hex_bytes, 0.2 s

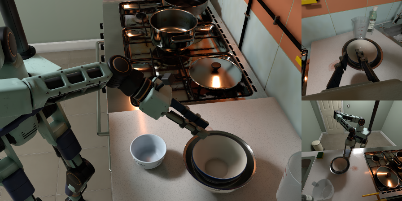R 137 650 583, 82 54 -20, -12 -18 -98, 32. Camera 1705, 0 68 73, 100 0 0

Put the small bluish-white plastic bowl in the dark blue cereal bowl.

6A68FA69686A7B6913C56
